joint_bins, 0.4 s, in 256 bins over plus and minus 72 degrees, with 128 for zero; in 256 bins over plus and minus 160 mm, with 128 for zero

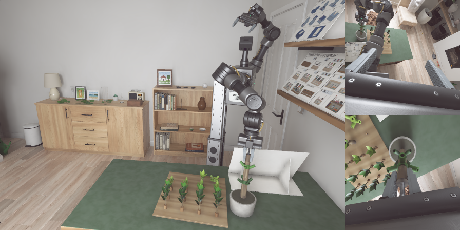R joints 34 109 -69 90 -57 16 169, 198 -750 1107, 0 0 -100, 100 0 0, 21. L joints 154 -6 -38 77 -58 44 158, 29 -176 1772, -32 -74 -59, -93 13 35, 110. Torso joints 931. Base. Camera 248 -1785 1627, -39 87 -29, 91 41 1

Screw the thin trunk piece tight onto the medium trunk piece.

128 128 128 128 128 128 128 97 128 128 128 128 128 128 128 255 128 128 128 128
